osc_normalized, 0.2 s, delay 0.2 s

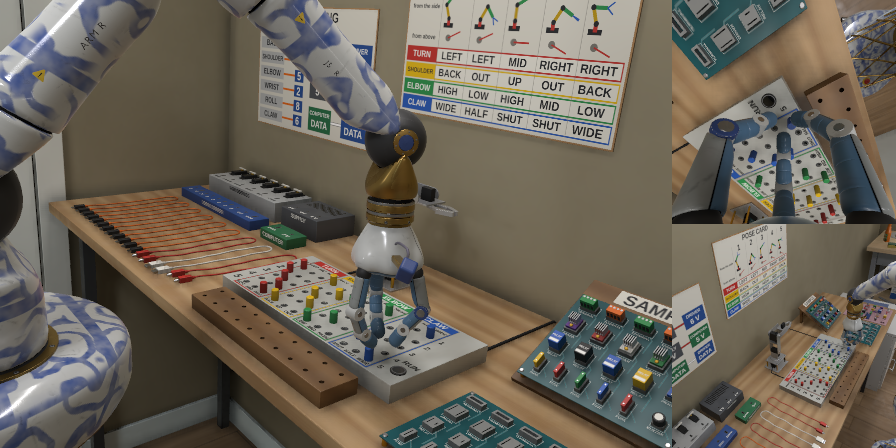R 491 -172 45, -2 -6 -100, -50 86 -4, 20, tips 0 -18 146, 16 9 146, -16 9 146. Base. Camera -33 -687 415, 62 73 -29, 78 -63 7

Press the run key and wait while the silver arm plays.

[-0.001, -0.041, -0.053, -0.064, 0.029, -0.002, 0.69, 0.000, 0.000, 0.000, 0.000, 0.000, 0.000, 0.000, 0.000, 0.000, 0.000, 0.000, 0.000]
